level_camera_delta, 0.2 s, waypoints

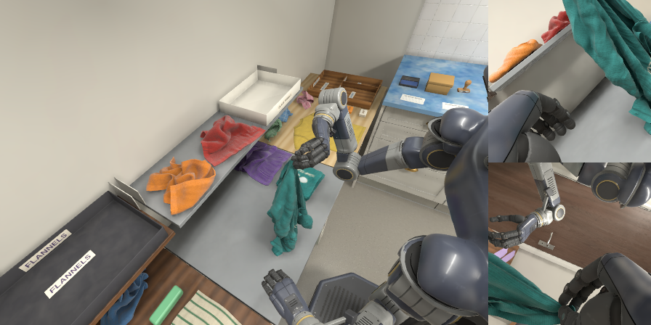R 108 498 484, -87 34 -35, 37 0 -93, 0, tips 16 44 122, 21 58 125, 4 58 125, -13 53 122, -27 55 109. L 46 775 238, -23 87 44, 40 50 -77, 49, tips 15 -15 124, 21 -79 125, 4 -79 125, -13 -80 121, -27 -82 109. Base. Camera 978, -6 71 70, 100 8 0

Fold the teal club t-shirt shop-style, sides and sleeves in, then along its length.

R500500500500500500500t501508497i499492497m499496499r500501500l500500500 L500500500500500500499t500500500i500500500r500500500l500500500 B500500500
